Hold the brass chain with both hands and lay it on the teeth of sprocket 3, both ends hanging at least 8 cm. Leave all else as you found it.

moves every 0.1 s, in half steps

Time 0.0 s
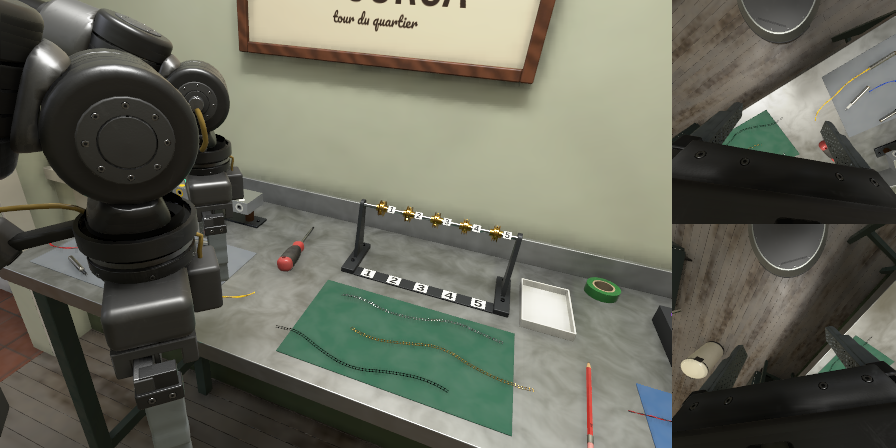C529 R472572304500600500461500592110e444502238 L462582369500600500460500592110e390502377

L500500500500500500497
R501502502501502502500 L504502500499490498500
R506502506504506502497 L513504502501474497492e515508526
R512506509507510505500 L523506503500454496500e529518546
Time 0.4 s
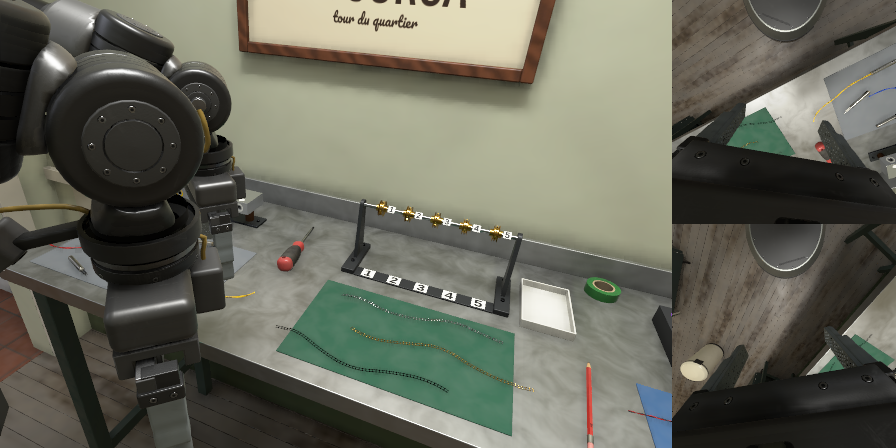C529 R472573305499600502463498593107e445502238 L464582370502600500450501587102e391503379

R517508513510514508497 L531510505499436494493e539526556
R521512516511520510500 L539512507498418492500e552536565
R523512519514524513497 L544514509497404490493e565548571
R525512523517526513500 L545514510496398489500e563548560
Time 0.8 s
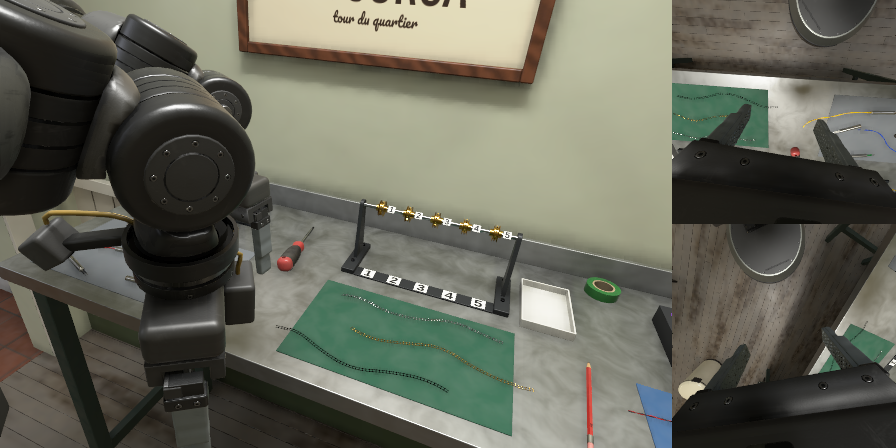C529 R477575308492599511477488597101e454506236 L471585371507600500411506545088e401510391

R526512522518528515497 L545516510493396488493
R526512522518530515500 L546516508490394487500
R525512523519530517497 L543516507488394488494
R526512524519532517500 L543516507487396489500
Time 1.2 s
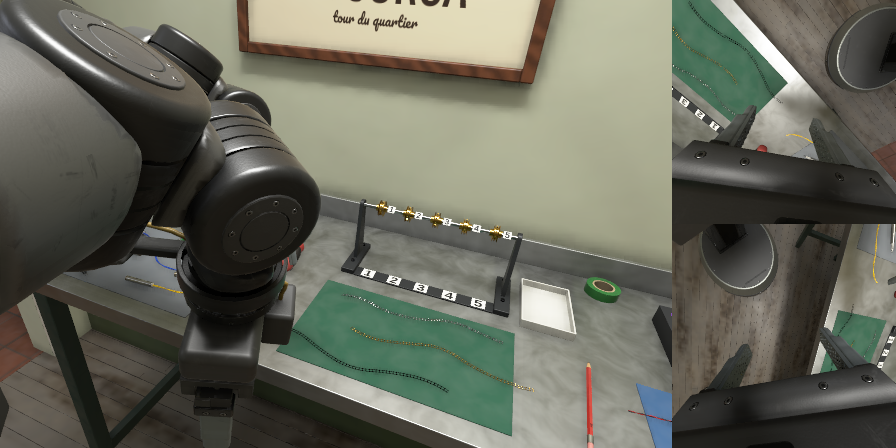C529 R482577313485596525499474597095e466512231 L480588373515599502405515474075e410517398

R529512525522534517496 L544516509484396488494
R530512524522536517500 L544516509484396488500
R530512524523536519497 L542516508482396489494e529524506
R530512527523538519500 L541518506481396491500e526520501
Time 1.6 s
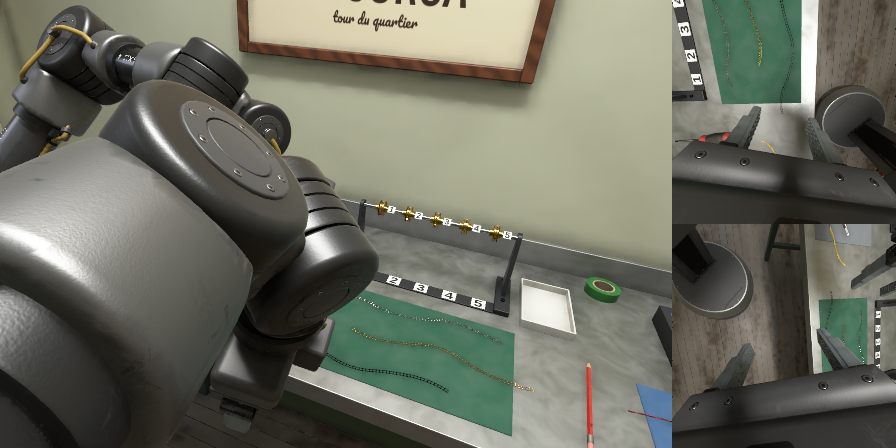C529 R488580318481588543527462589088e477521224 L489591375520598503448513416063e417523400

R531512526524540521496 L539520507479396492495e526522501
R532510527525540520500 L539520507477398493500e528522500
R534510526526542522497 L539520507477396493495e526520497
R537510527528544523500 L539520507475396494500e525516492
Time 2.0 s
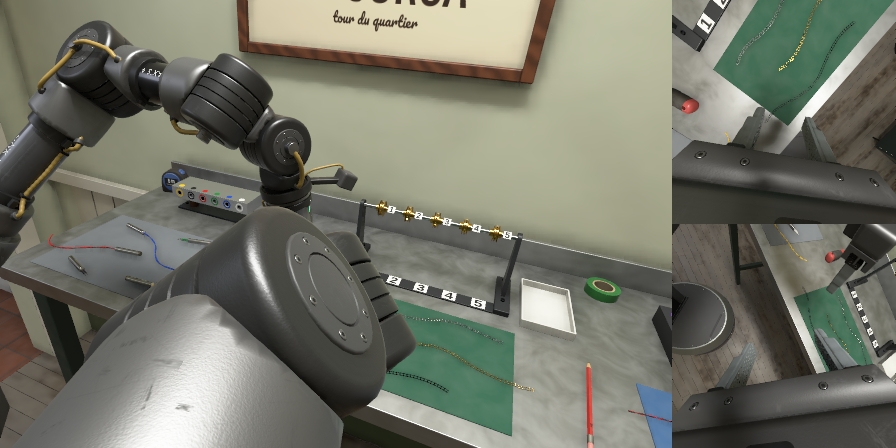C529 R494582324484577562556455570081e486532217 L497595376523597503516499401053e423527400

R538510526529546522496 L539520507476396495495
R538510526529546522500 L536522507475396496500e529520490
R539510528530548524496 L535524505476396498496e532524488
R542512529530548524500 L534524506477398500500e532522484
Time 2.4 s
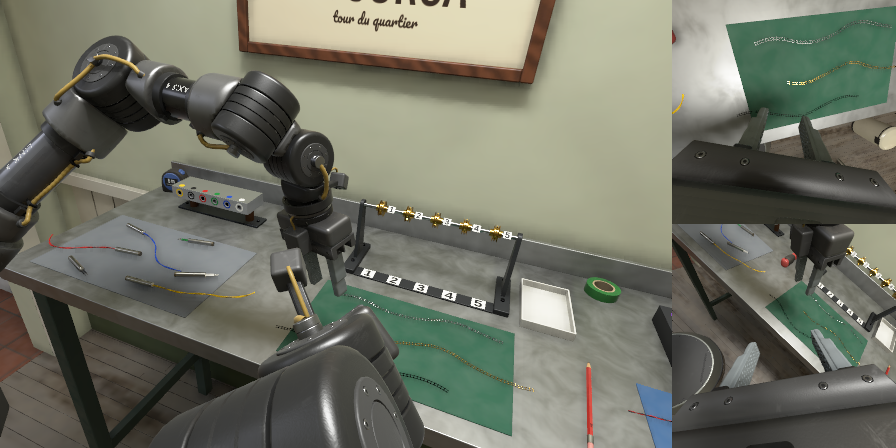C529 R502584329496561579581456538073e492542212 L504600378523597503577484438044e428531398

R544512528530550524496 L532526507476396502496e535526480
R546512527531550526500 L532528507477396504500e535524473
R548512527531550526495 L530528508478394506496e537528469
R550514526531550526500 L529528506482398508500e539528459
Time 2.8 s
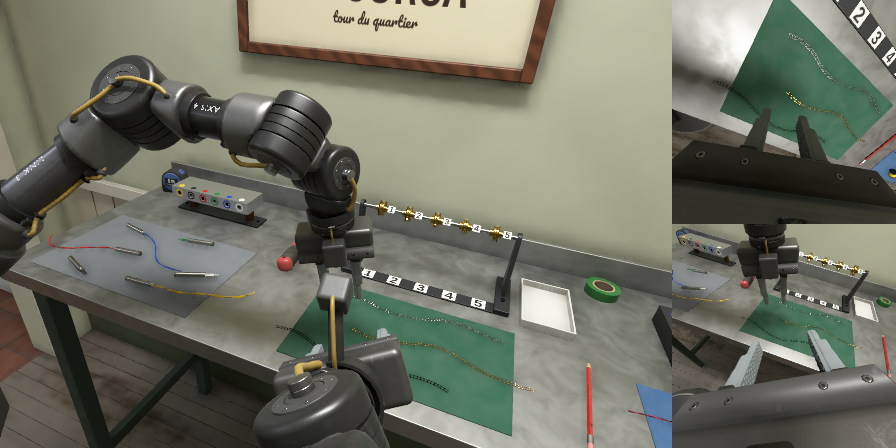C529 R512587335515545588595468499064e496550211 L511605379517598502598483507036e436536393

R551516528530550524496 L529532506483400510500e543534451
R550518526528546523500 L526532505486408513500e544538444
R549516525526542522497 L521530504489416513497e543540443
R544514520523538519500 L518528503492430514500e539540440
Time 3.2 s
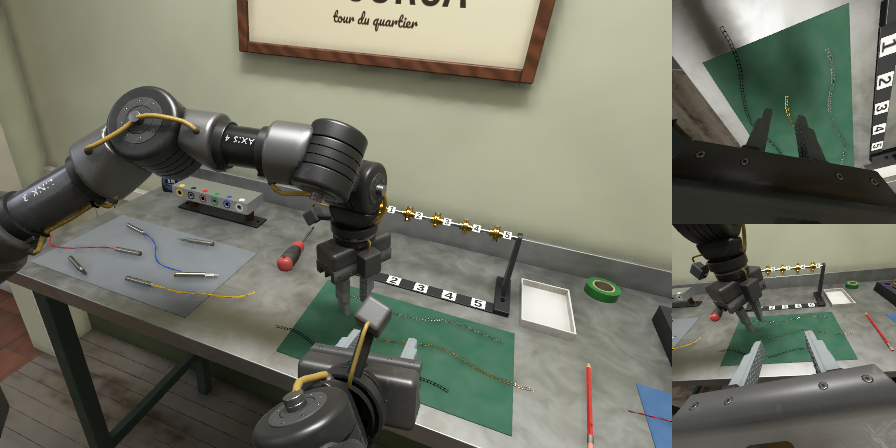C529 R522590340537532587593488466057e501556216 L515612380508600501577494564033e445543382

R539512519519534517500 L515526503495444512500e536540442
R532510516514526513500 L511522503497462511500e529538451
R523508512511520507500 L506516503498476508500e519530466
R513506506507512505500 L504508502500488504500e509516481
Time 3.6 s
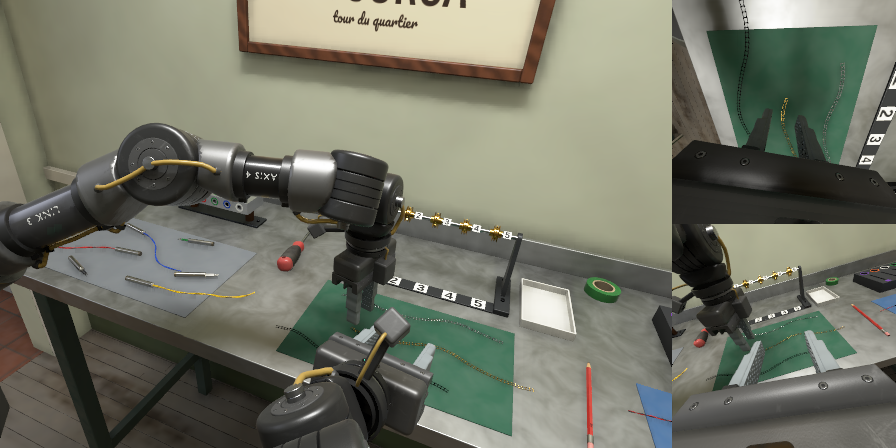C529 R528592343549528583586499450057e503557223 L518616381500600499559500581033e451551372

R504502502504506502497
R500498500500502500497 L500500500
R500500500499500498497
hold
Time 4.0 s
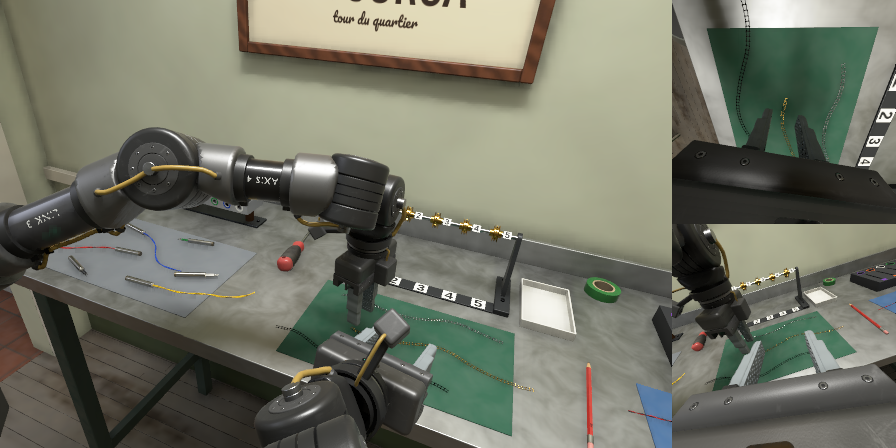C529 R528592343550527582586500448057e504557224 L518616381500600500558500581033e451551371

R500500500500500500497 L500500500
R500498500500500500497
hold
R498500501
hold
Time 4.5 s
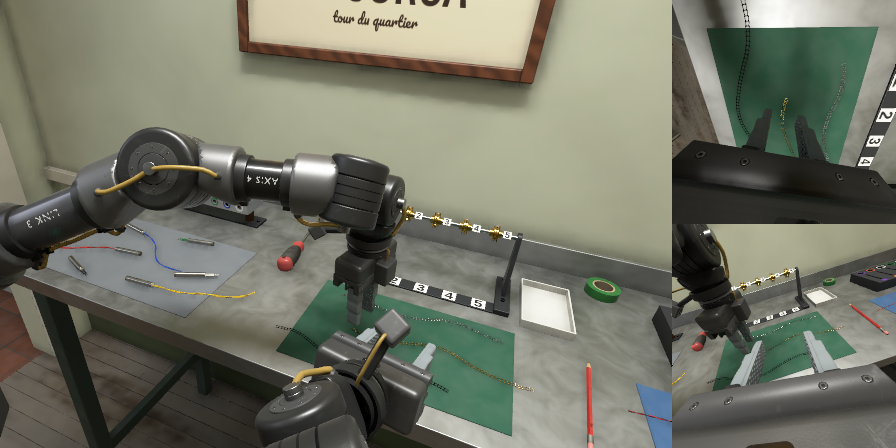C529 R528592343550527582586500448054e504558224 L518616381500600500558500581033e451551371

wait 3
L500504500
L500510500
L500514500
L500512500
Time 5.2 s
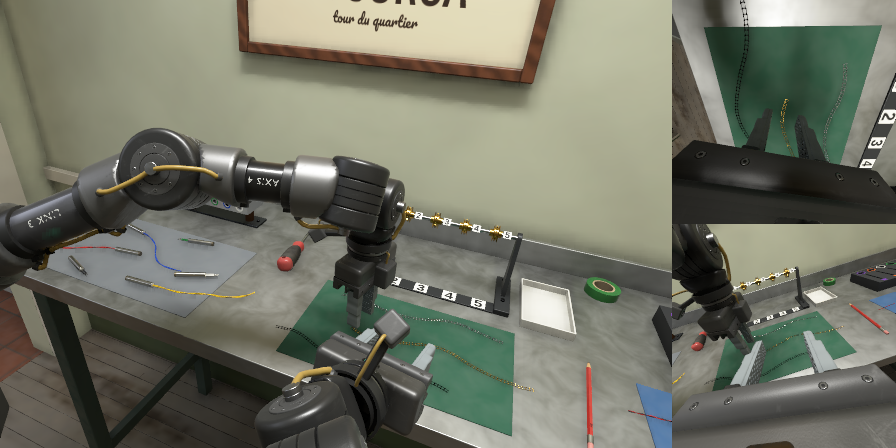C529 R528592343550527582586500448054e504558224 L518617381500600500558500581033e451552372

L500512500
L500512500
L500512500
L500512500500502500500
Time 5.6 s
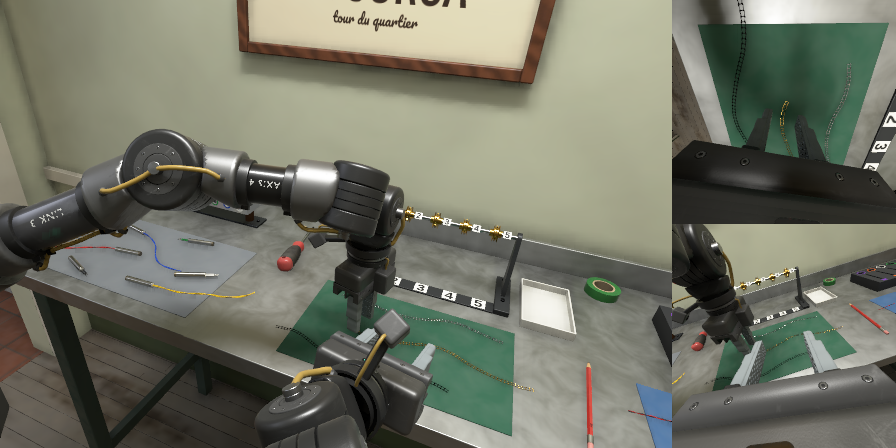C529 R528592343550527582586500448054e504558224 L518620381500600500558500581033e452553373

L500512500
L500512500
L500512500
L500512500
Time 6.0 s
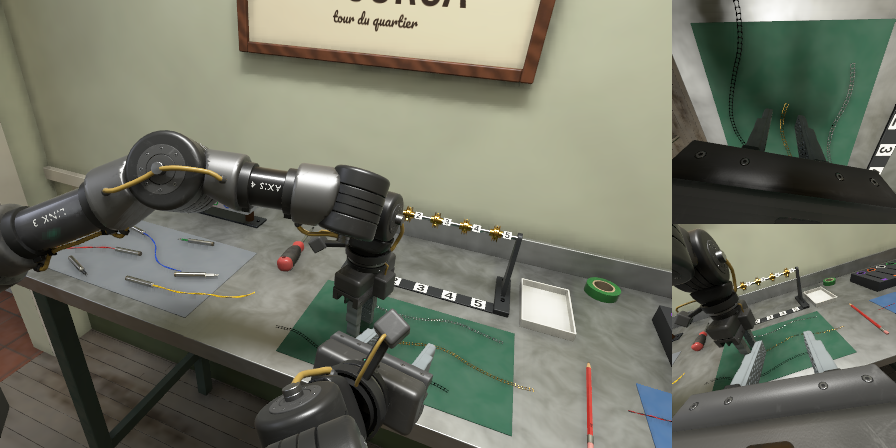C529 R528592343550527582586500448054e504558224 L518622381500600500559500581033e452554374

L500512500
L500512500
L500512500
L500512500
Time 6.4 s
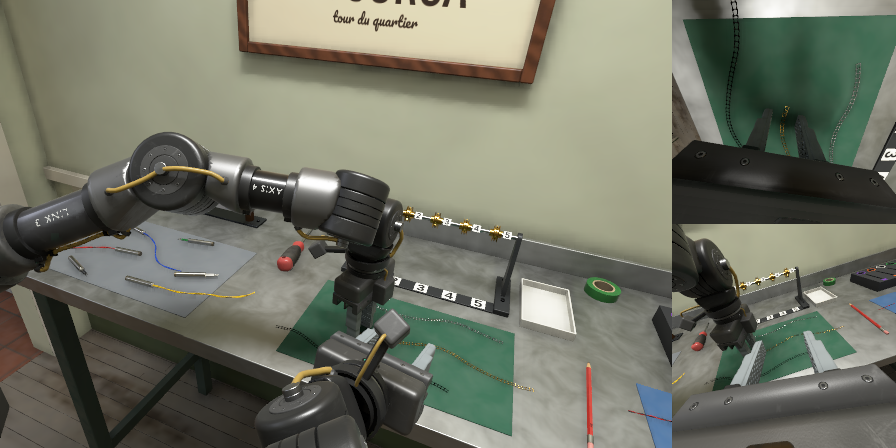C529 R528592343550527582586500448054e504558224 L518625381500600500559500581033e452555375

L500512500
L500512500
L500500500
hold
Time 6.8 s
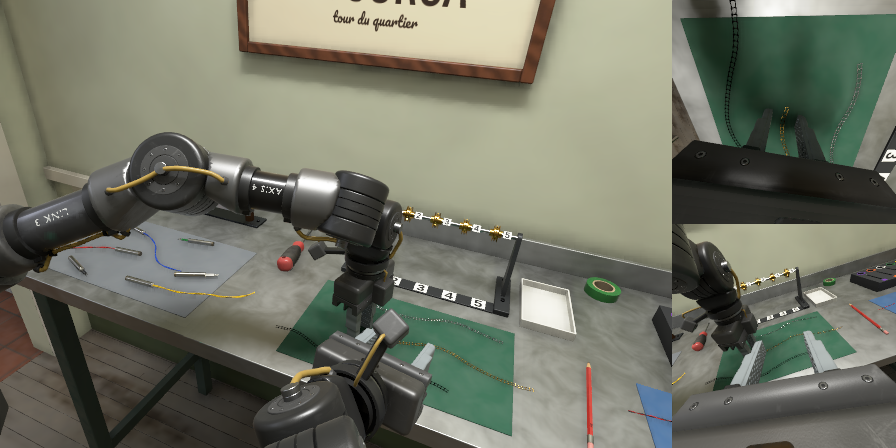C529 R528592343550527582586500448054e504558224 L518625381500600500559500581033e452555376

hold
hold
hold
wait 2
L499500503500500500467
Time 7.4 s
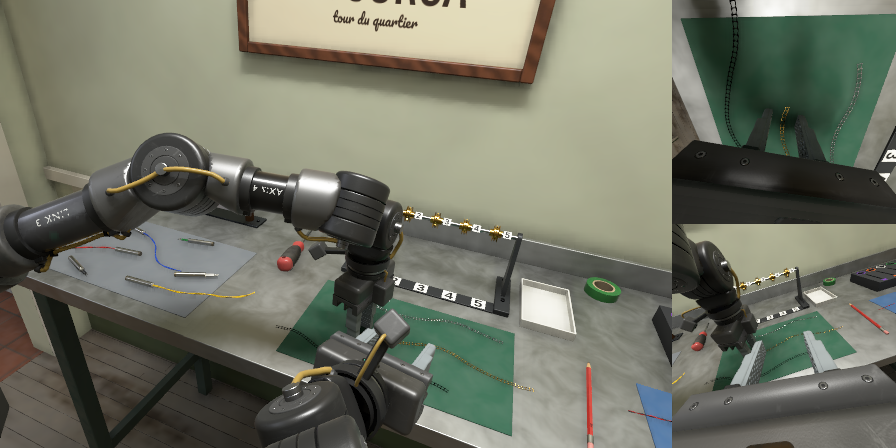C529 R528592343550527582586500448054e504558224 L518625381500600500559500581033e452555376

hold
hold
hold
hold
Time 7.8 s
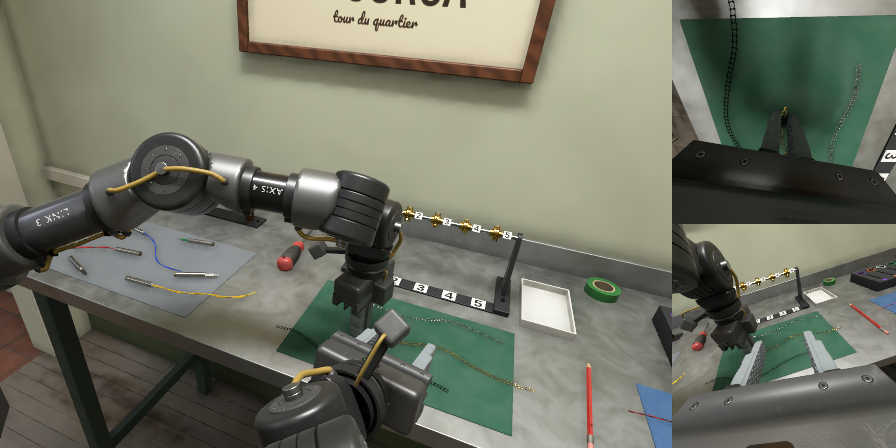C529 R528592343550527582586500448054e504558224 L518625381500600500559500581003e452555376

hold
L500498500
L502484499501504495500
L505466497503508489500
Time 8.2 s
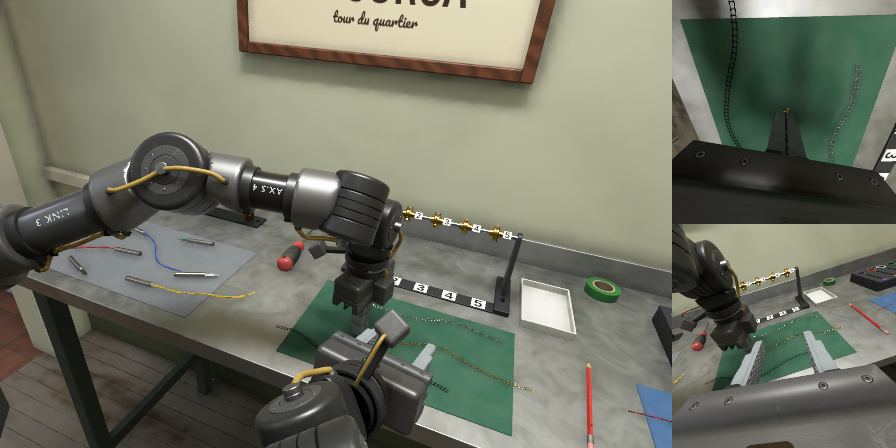C529 R528593343550527582586500448054e504558224 L518625381501600500559499580001e452554376

L506444499505512481500
L508430498506516475500
L511416498507520473500
L512412497509524472500
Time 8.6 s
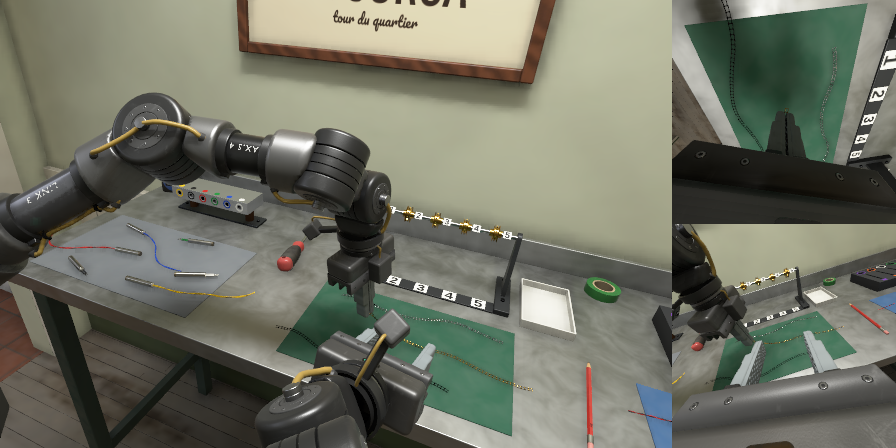C529 R528592343550527582586500448054e504558224 L520612381516599504566486574001e445544383

L515412498511526471500
L515416498513526471500
L513420499515526475500
L513424499519528477500e462454499
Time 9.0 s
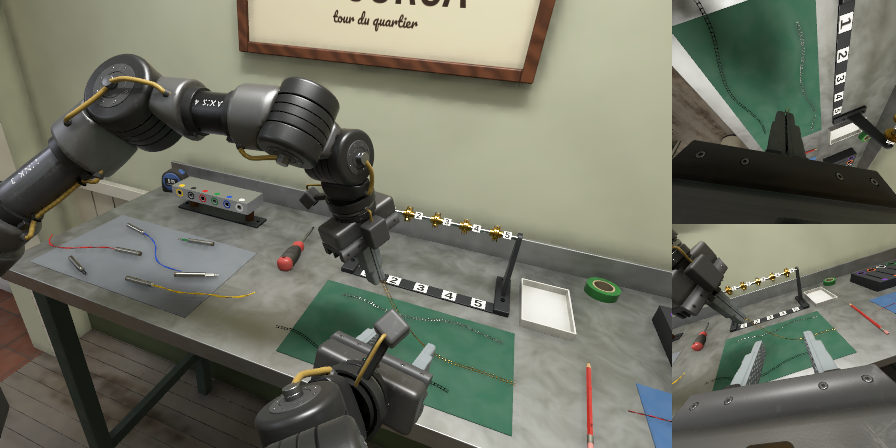C529 R528592343550527582586500448054e504558224 L523595380536593508574467559001e436534387

L516428500520528479500e465458492
L516430500521528481500
L514434501524528481500
L513438502526526485500
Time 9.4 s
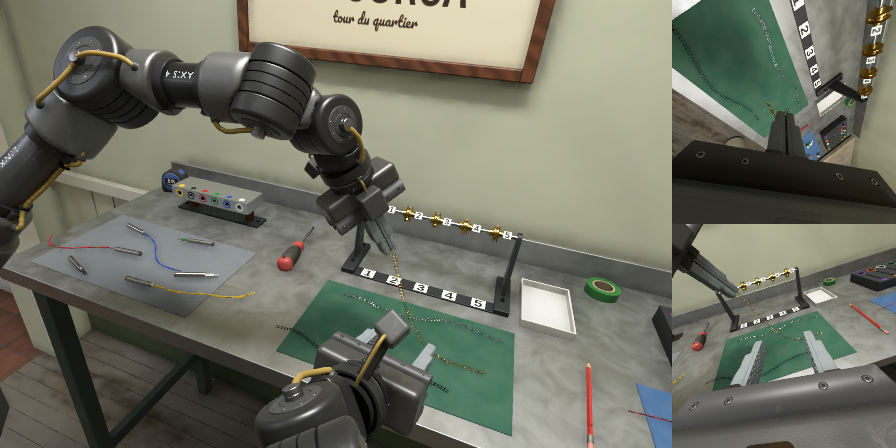C529 R528592343550527582586500448054e504558224 L526581380550586513578449537001e430527386

L514440501527526487500
L516442500527526487500
L516446500528526488500
L514448501529526490500
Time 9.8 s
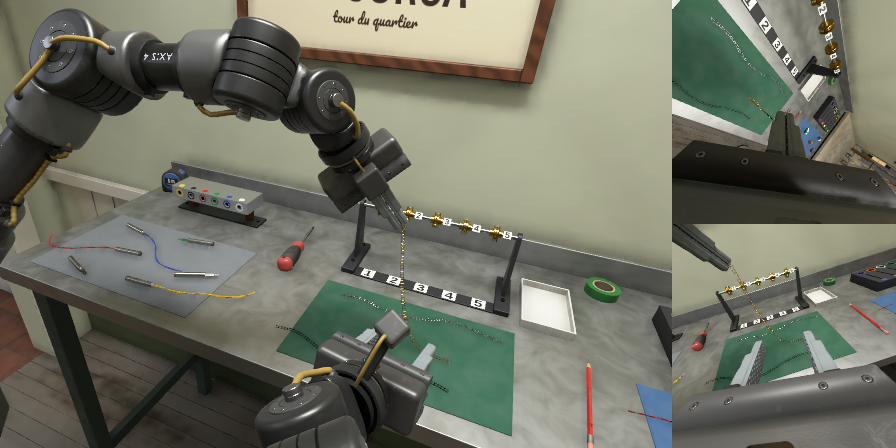C529 R528592343550527582586500448054e504558224 L529569380560578518577438512001e426522382

L514452504531526494500e493490483
L515454505532524495500e496494486
L516458507532524495500e502498487
L517458509532524495500e503500489
